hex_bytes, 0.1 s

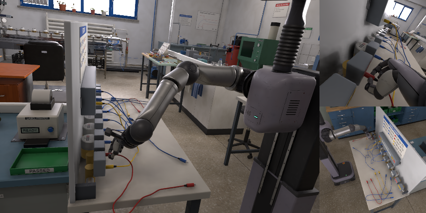R -135 439 689, -46 88 -8, -18 0 98, 1, tips 14 29 90, 15 47 92, 5 37 53, -8 36 47. Base. Camera 1352, 3 32 95, 99 -10 0

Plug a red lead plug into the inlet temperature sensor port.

8078017EA800800800F337FF7EE8027FF810803800800800800800800800800800
